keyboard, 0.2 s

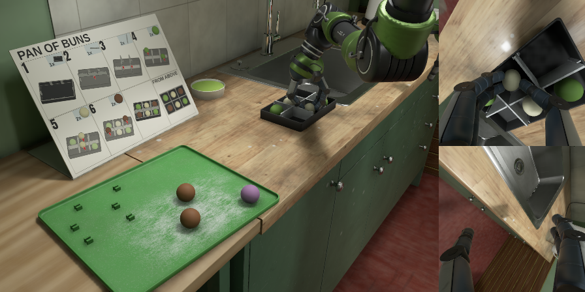R 606 412 1252, -17 77 62, -20 -64 74, 126, tips 0 -75 146, 12 74 147, -12 74 147. L 247 505 1099, 15 99 1, -98 15 -9, 22, tips 0 20 145, 12 -20 146, -12 -18 147. Base. Camera 540, 0 50 87, 100 1 0

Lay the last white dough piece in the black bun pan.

L> z4 thumb 0 4 1 index 0 -5 1 middle 0 -4 1
